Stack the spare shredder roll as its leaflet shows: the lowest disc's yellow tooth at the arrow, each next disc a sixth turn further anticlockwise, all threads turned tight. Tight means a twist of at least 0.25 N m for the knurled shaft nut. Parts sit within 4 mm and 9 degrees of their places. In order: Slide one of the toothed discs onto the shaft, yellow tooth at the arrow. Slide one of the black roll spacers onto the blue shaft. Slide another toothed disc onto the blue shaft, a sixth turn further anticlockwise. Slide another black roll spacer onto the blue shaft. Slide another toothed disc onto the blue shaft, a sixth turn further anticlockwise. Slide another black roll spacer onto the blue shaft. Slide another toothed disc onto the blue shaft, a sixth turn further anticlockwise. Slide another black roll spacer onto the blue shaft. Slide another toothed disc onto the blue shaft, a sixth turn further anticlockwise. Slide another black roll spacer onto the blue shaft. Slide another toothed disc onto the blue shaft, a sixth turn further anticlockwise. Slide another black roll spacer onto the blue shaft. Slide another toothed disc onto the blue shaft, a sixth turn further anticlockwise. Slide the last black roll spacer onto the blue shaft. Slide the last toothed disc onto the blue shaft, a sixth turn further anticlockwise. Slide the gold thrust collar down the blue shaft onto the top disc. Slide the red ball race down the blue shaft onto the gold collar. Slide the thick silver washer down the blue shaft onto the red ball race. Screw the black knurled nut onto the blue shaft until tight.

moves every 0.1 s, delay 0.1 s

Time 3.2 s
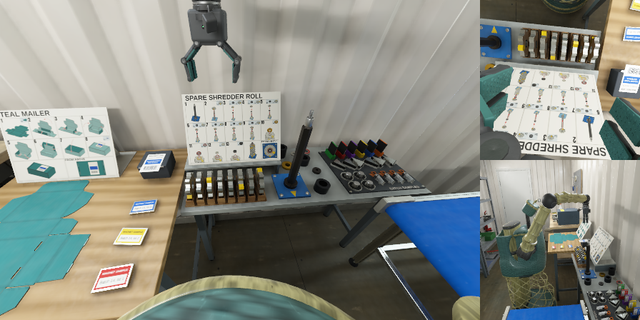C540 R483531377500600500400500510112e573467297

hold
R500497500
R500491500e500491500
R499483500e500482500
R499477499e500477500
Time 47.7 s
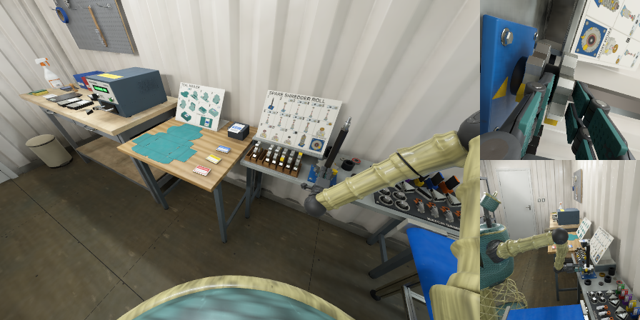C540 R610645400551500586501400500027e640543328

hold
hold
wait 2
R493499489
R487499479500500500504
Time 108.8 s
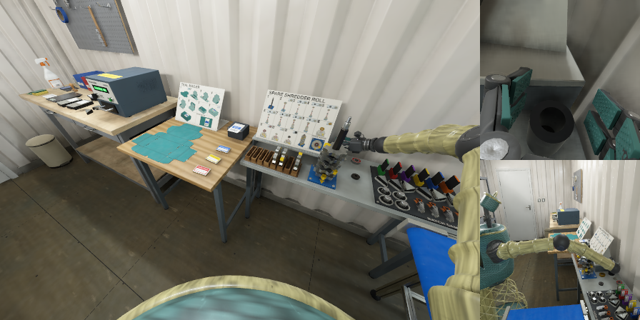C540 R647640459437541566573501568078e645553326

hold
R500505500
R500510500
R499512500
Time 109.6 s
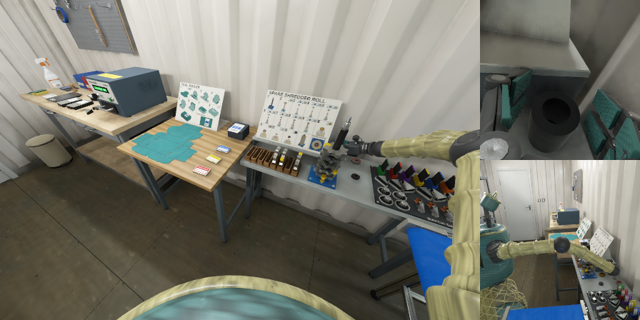C540 R647646459438540567573501568078e645557327

R500500500500500500460
R499500500500500500460
R499500500500500500490
R499500500500500500490
R499500500500500500490
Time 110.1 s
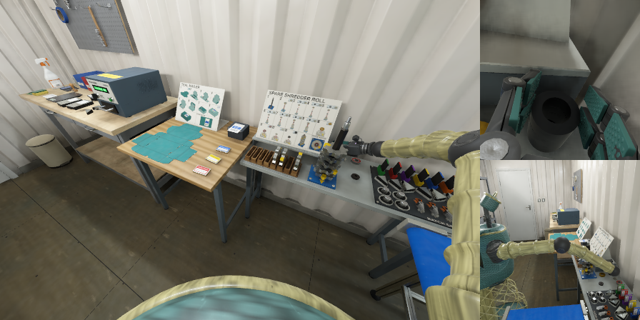C540 R647646459437540567573501568058e645557327

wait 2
R499488500
R499474499500501500500
R501454496500503500500
R502442490500505499500
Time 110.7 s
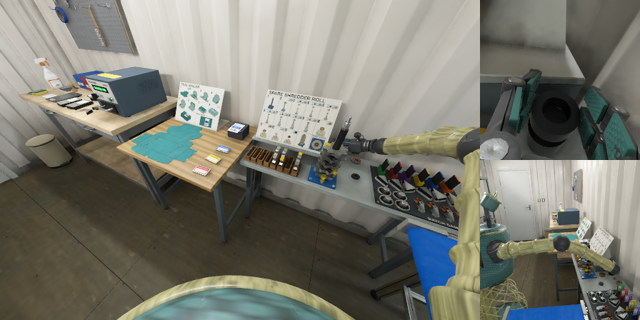C540 R647639459438540568574501567058e645553325

R503438485500508499500
R504442481500510500500
R506446478500512501500
R507448477500514500500
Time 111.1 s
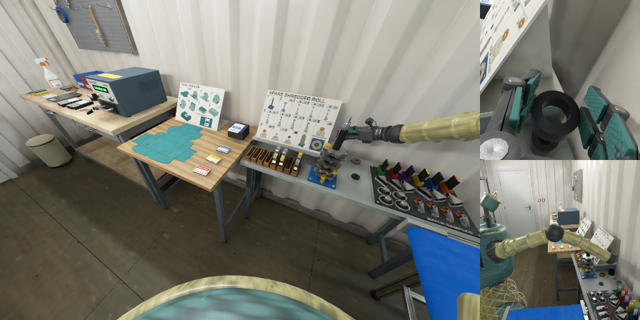C540 R649614452448540576583501556058e650531312

R507448476500515500500
R506447475500515500500
R506446474500515500500e507465448
R506443472500517500500e507469446
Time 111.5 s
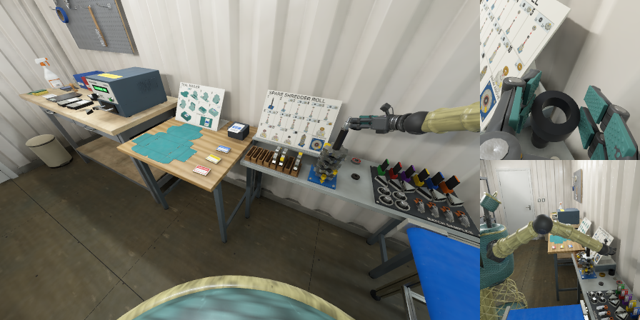C540 R652593442467540585593500536058e654513291

R503445473500518500500e506475447
R494454476500518500500
R487464479500517500500
R483471480500517500500
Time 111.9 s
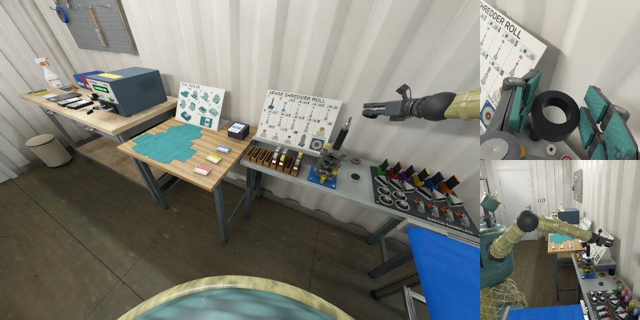C540 R653571431491540591600500510058e659504269

R477478480500517500500
R471481481500517500500
R462483482501519500500
R449486481501523500500
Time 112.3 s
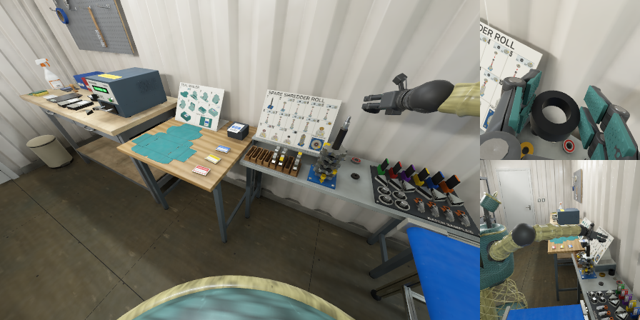C540 R642563422514541590599501484058e669516257

R442489480501524499500
R444492482500523499500
R454498486500520500500
R472506492500515500500
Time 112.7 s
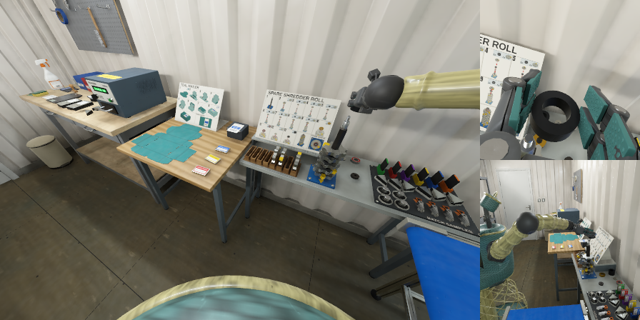C540 R620559413544540581588501452058e659505267

R491512497500510500500
R502510500
hold
R496498500500500500500
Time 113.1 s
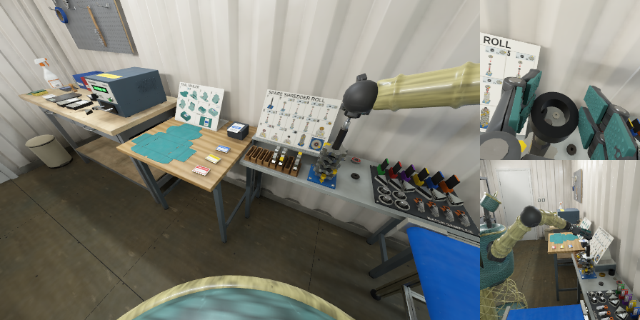C540 R617563411553540575581501442058e651499275

R496498500
R499504501
R500515501499500501500
R499525501498500502500
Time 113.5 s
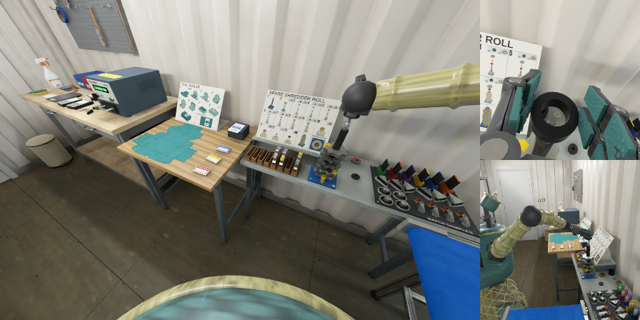C540 R616564411553540575581501442057e652499276

R498531501497500502500
R499533500497500501500
R500530500
R500529499e500508512
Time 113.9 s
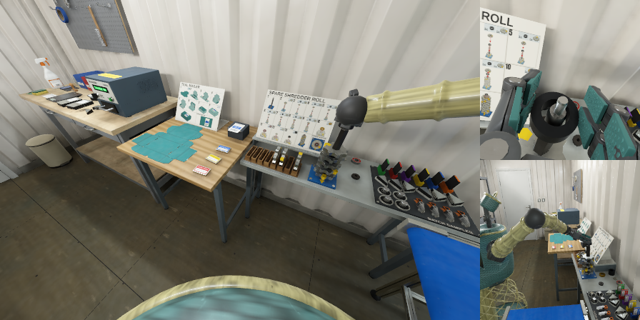C540 R616577412552544573581500441057e653503281

R499535499500500501500
R499542500
R499545500
R498539500
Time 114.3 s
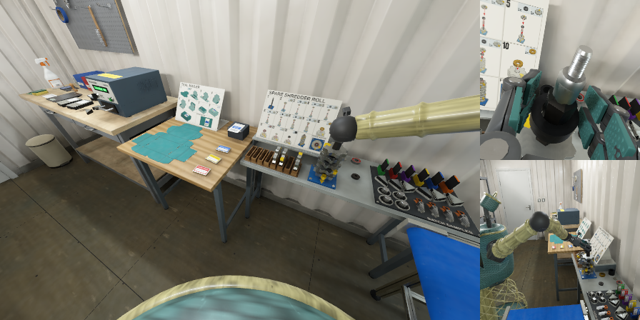C540 R617594412552545573581501441058e653508288

R498528500
R498517500
R499507500
R499502500500500500518
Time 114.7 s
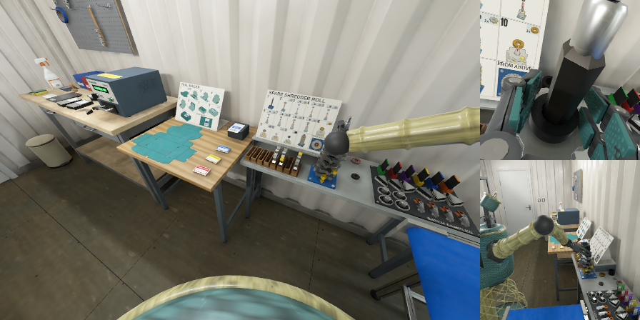C540 R616605412552544573581501441058e653514294

R499501499
hold
hold
hold
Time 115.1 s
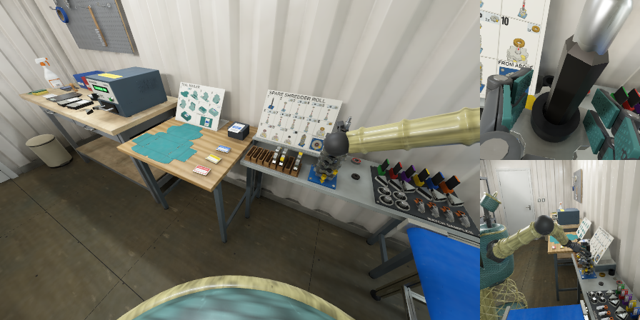C540 R616605411552544573581501441076e654514294

R499499500
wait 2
R493495491
R484491483499499500491
R470492478496499502500
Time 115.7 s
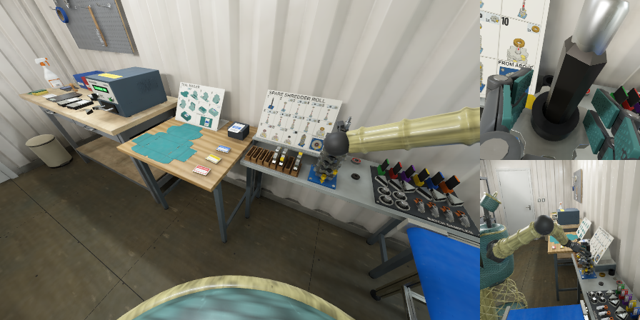C540 R615604410552544573581501441076e654514293

R458497479492499505476
R448508485488498508500e478484515
R441518490484497510482e473487524
R438522497482497511500
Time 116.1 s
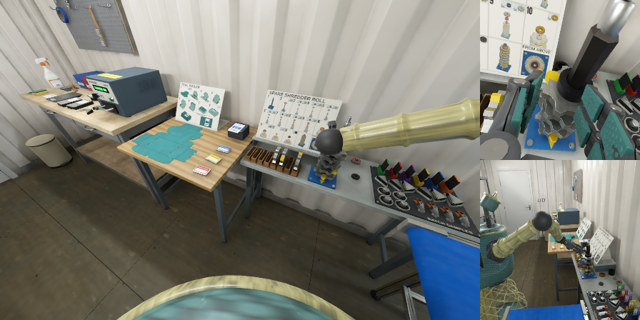C540 R599604402547555569582500443051e649508295

R439524505481497511489
R444524518481496512500
R450524532480496513500
R459524544481496513500
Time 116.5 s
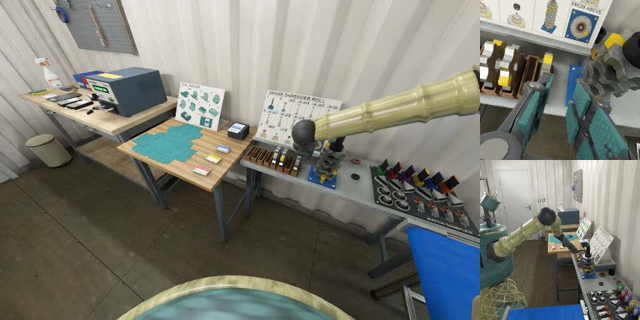C540 R574614403534578553585498447029e635507309

R468523551483496512500
R473521554485497511500e481539541
R477519552486497510500
R483517541489497508500
